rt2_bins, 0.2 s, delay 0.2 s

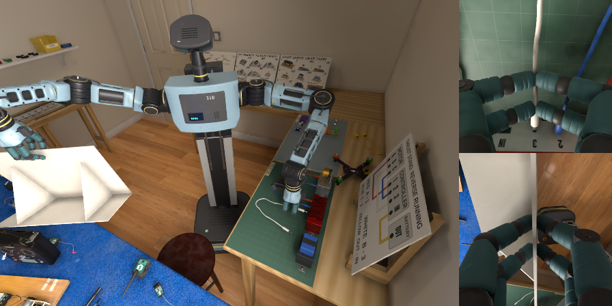R 405 -549 391, -17 0 -99, -99 0 17, 0, tips 19 -6 130, 19 6 130, -19 6 130, -19 -6 130. L 418 349 20, 4 7 -100, -88 47 0, 0, tips 19 7 109, 19 -6 109, -19 -7 109, -19 7 109. Base. Camera 986 129 800, -78 -3 -62, 2 100 -8

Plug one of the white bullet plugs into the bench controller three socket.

0 128 128 128 128 128 128 255 128 128 128 128 128 128 128 128 128 128 128 128 129 131 128 128 128 128 255 128 128 128 128 128 128 128 128 128 128 128 128 128 128 128
